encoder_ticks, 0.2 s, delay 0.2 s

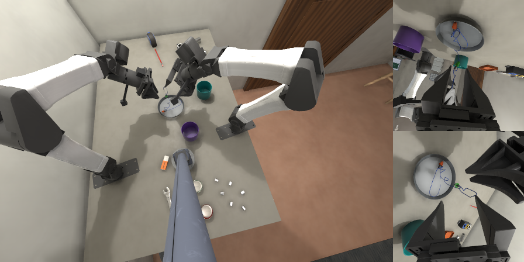R joints 38 -23 133 27 87 77, 287 -61 134, 51 45 -74, 43 61 66, 70. L joints 34 8 106 42 45 -52, 312 16 110, -15 -75 -65, 99 -13 -7, 31. Camera -108 -20 619, 34 -13 -93, -36 -93 0
2477,1792,3560,2357,3043,2925,70,2434,2134,3260,2523,2564,1458,31

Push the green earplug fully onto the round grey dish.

2476,1792,3560,2353,3040,2921,70,2453,2162,3360,2248,2480,1567,32
